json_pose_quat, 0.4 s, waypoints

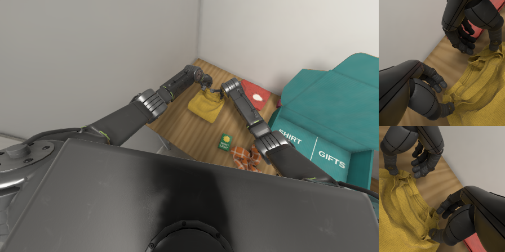R 618 -93 856, -1 0 -100, 100 -3 -1, 27, tips 12 20 104, 18 59 105, 3 59 105, -11 60 102, -23 62 92. L 656 4 857, 3 -3 -100, -77 63 -4, 27, tips 13 -20 104, 18 -59 105, 3 -60 105, -11 -60 102, -24 -61 92. Base. Camera 114 10 1477, 40 7 -91, 18 -98 0
{"right": {"position": [0.618, -0.093, 0.856], "rotation": [0.003, -0.717, -0.697, 0.005], "gripper": 0.027, "thumb": [0.012, 0.020, 0.104], "index": [0.018, 0.059, 0.105], "middle": [0.003, 0.059, 0.105], "ring": [-0.011, 0.060, 0.102], "little": [-0.023, 0.062, 0.092]}, "left": {"position": [0.656, 0.004, 0.857], "rotation": [0.008, -0.428, 0.903, -0.021], "gripper": 0.027, "thumb": [0.013, -0.020, 0.104], "index": [0.018, -0.059, 0.105], "middle": [0.003, -0.060, 0.105], "ring": [-0.011, -0.060, 0.102], "little": [-0.024, -0.061, 0.092]}, "base": [0.000, 0.000, 0.000]}

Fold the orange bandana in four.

{"right": {"position": [0.597, -0.098, 0.897], "rotation": [-0.026, -0.716, -0.697, -0.022], "gripper": 0.028, "thumb": [0.012, 0.019, 0.104], "middle": [0.003, 0.060, 0.105], "ring": [-0.010, 0.060, 0.102]}, "left": {"position": [0.646, 0.013, 0.897], "rotation": [0.020, -0.428, 0.902, -0.046], "gripper": 0.028, "thumb": [0.013, -0.019, 0.104], "ring": [-0.011, -0.059, 0.102], "little": [-0.024, -0.062, 0.092]}}
